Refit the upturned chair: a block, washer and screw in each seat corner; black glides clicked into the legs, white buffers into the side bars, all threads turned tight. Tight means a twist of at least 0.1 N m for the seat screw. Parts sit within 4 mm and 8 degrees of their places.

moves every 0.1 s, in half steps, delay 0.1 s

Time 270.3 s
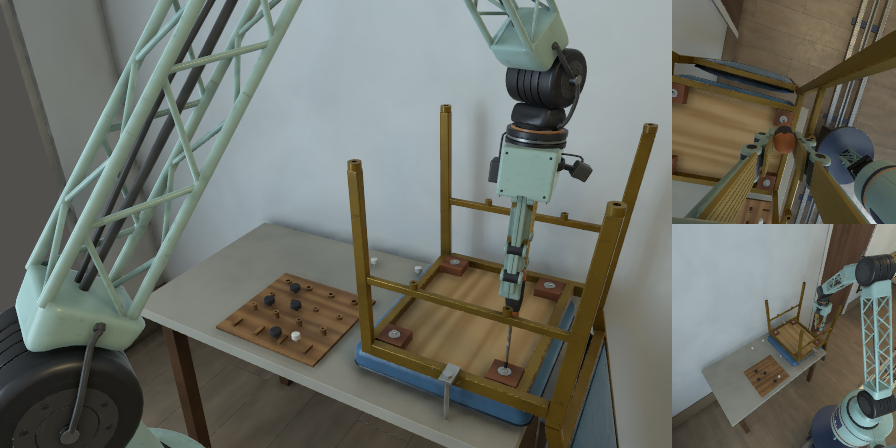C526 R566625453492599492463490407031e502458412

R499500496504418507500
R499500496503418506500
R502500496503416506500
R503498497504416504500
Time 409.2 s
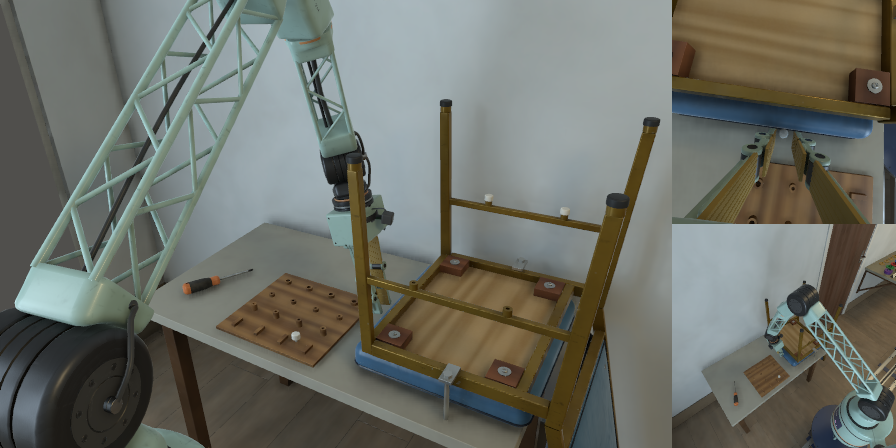C526 R512680521520597486446499416031e473494480

R500498500
hold
R500502500
R500512500
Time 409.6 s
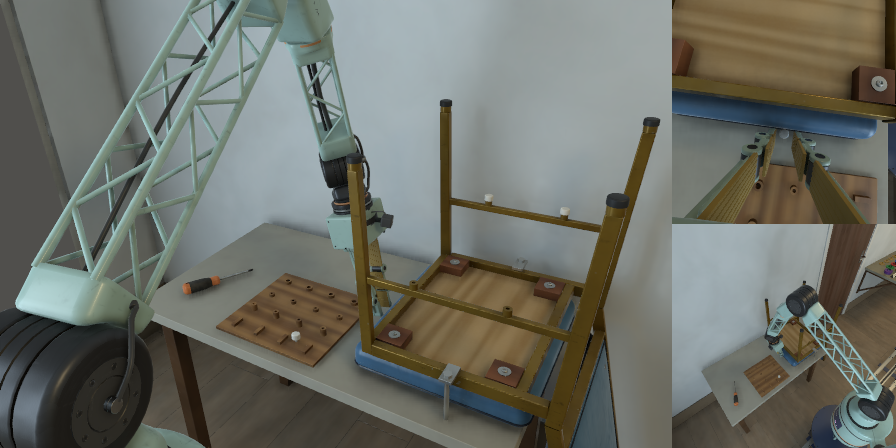C526 R512681521520597487446500416031e473494481

R500526500
R500534500
R500532500
R499524501
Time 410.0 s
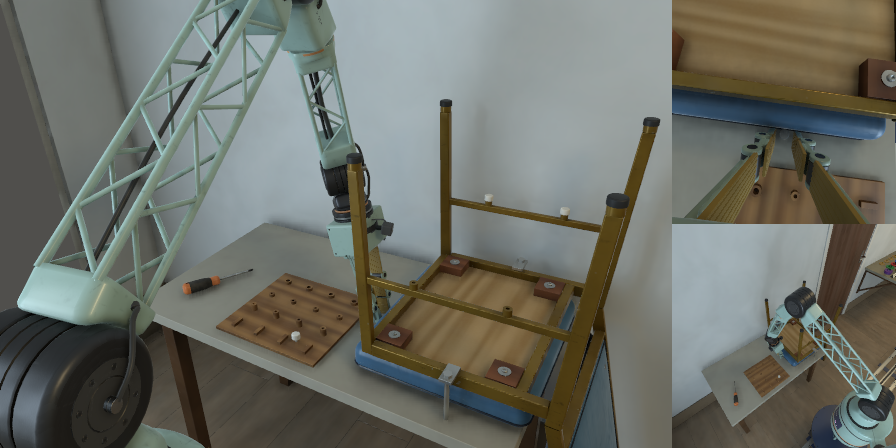C526 R512686521520597487446500416031e474498483

R500514500
R500506500
hold
R500500500
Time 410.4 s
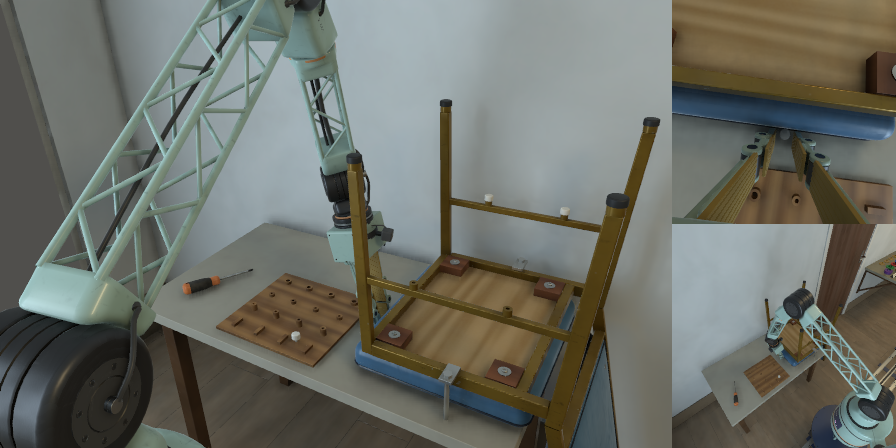C526 R512689521520597487446500416031e475501485

hold
R500500500500500500469
hold
hold
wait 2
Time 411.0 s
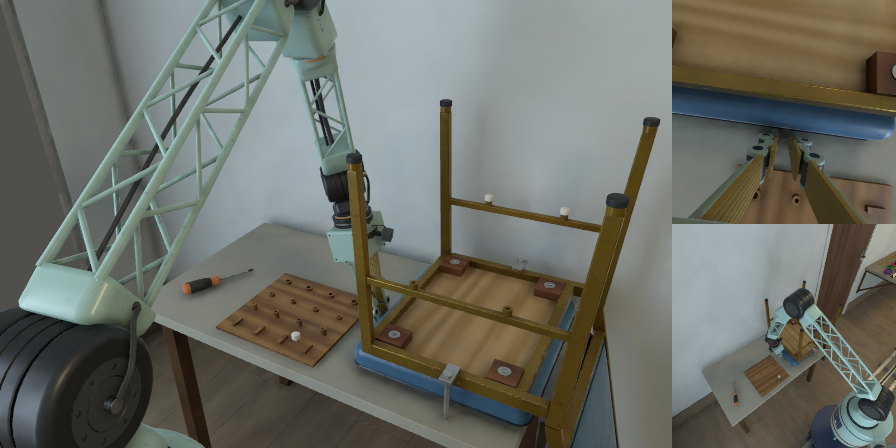C526 R512689521520597487446500416018e475501485

hold
hold
hold
R494484503
R490462507500498500500
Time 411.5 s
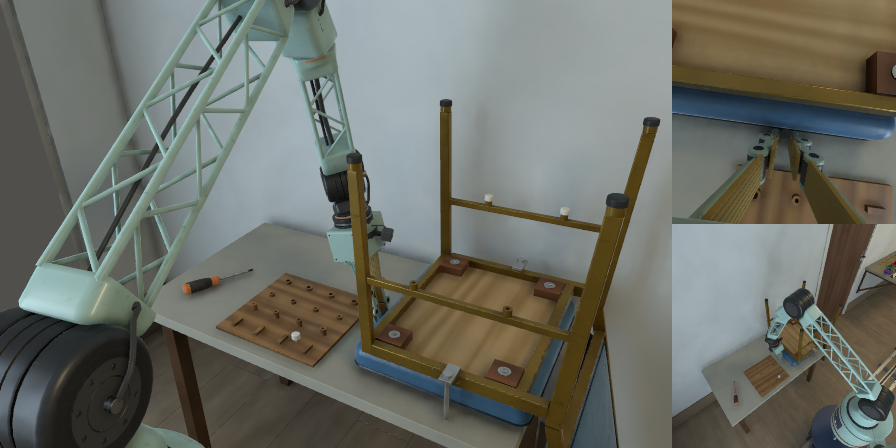C526 R512689521520597487446500416017e475501485

R491432508498494504500
R497408508495490507500
R504390504494486511500
R514382498495484513500
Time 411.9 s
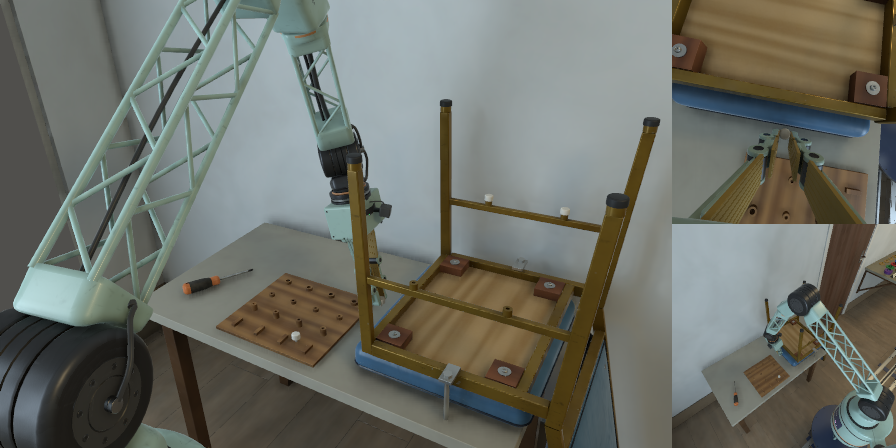C526 R510672523519597487451498413017e471491479

R528384480495496513500
R540392461494512508500
R552408444493528501500
R559416432493540495500
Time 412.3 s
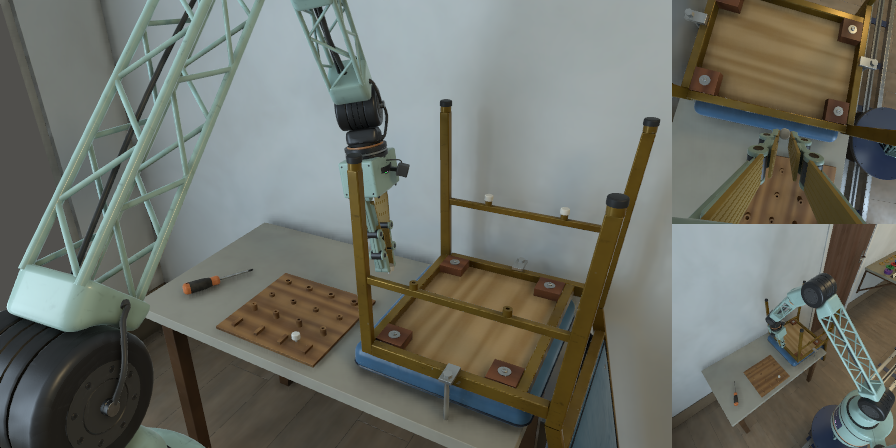C526 R516651519512598486453493412017e473476464

R564426422493548490500
R563434415493554487500
R555442406492556486500
R542444398495554486500
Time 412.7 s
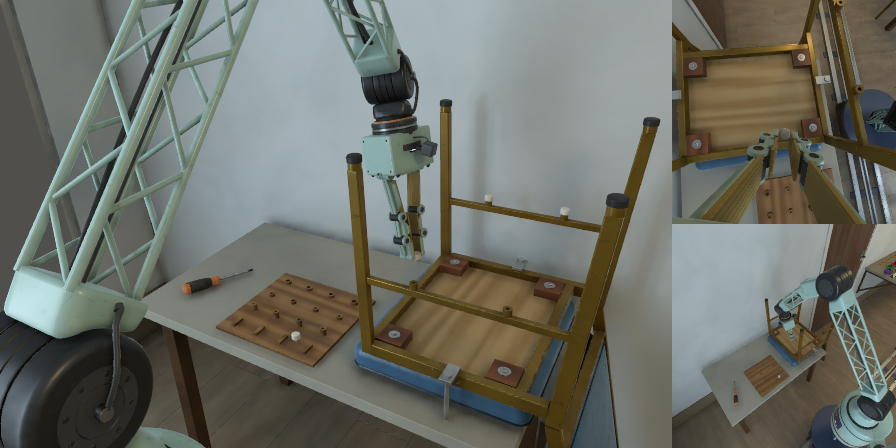C526 R530632500511597479422496438017e477466450

R521448390498550489500
R497454388499546493500
R472466393499536499500
R457476403499526501500
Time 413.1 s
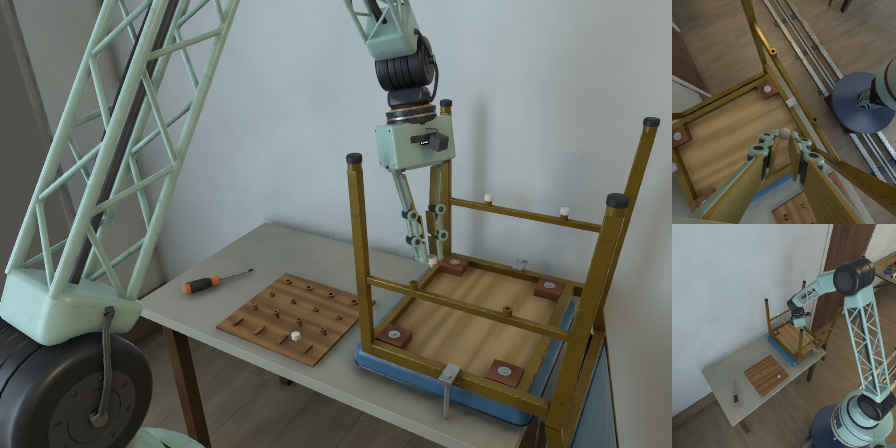C526 R533622477509597477405502469017e477455434

R460486428500518503500
R471494454498510504500
R484498480497504506500
hold
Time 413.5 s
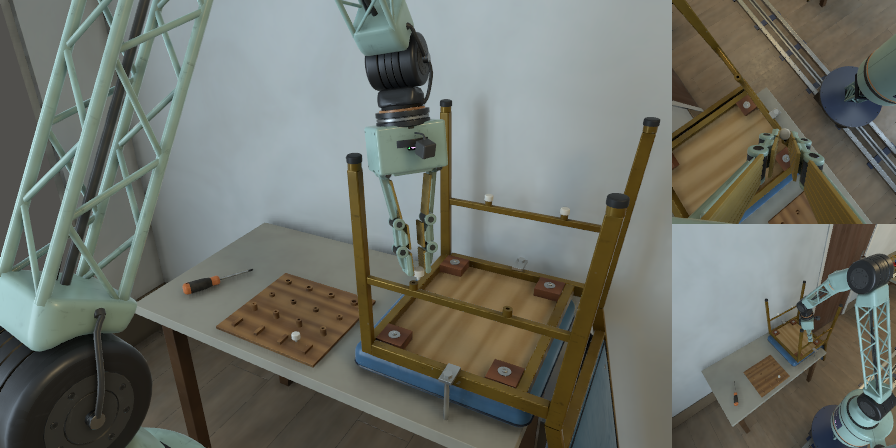C526 R525619463506597477402501479017e472448422

hold
hold
R500502508
R498504515
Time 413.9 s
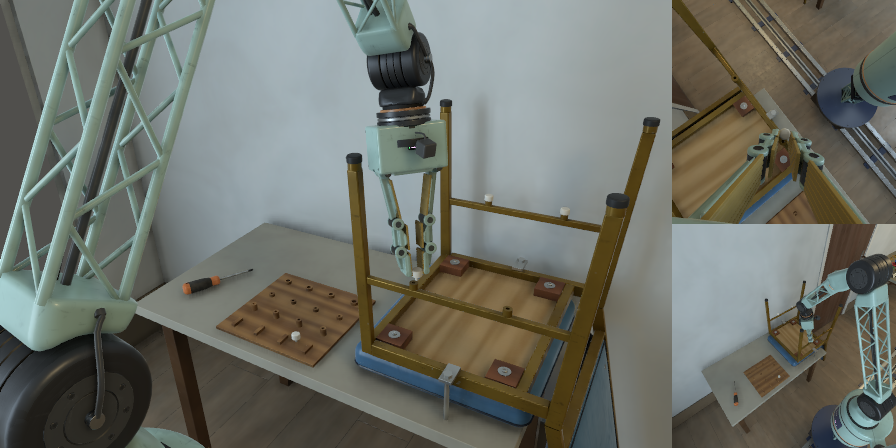C526 R525619463505597476402500480017e473448423

R496508517
R497508514
R498508510
R498508504
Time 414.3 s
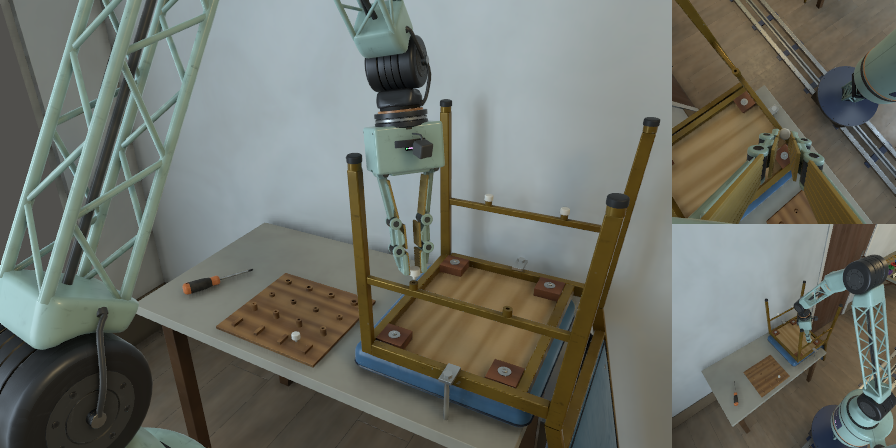C526 R524621467505597476402500480017e473449425

R499508501
R500508500
R500508500
R500508500
